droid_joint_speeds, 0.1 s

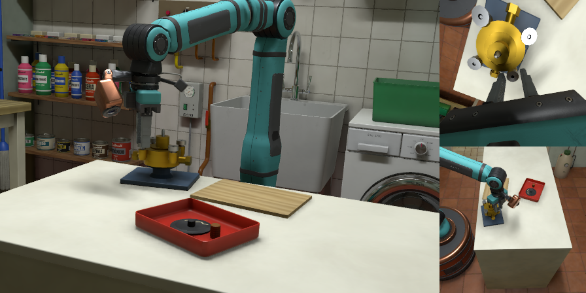R joints 3 -7 111 0 76 31, 576 -30 102, 0 -1 -100, 56 83 0, 31. Camera 1495 763 351, -83 -52 -21, -54 84 6

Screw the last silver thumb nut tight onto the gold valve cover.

[0.01, 0.00, 0.00, 0.03, -0.01, -2.08, 0.72]
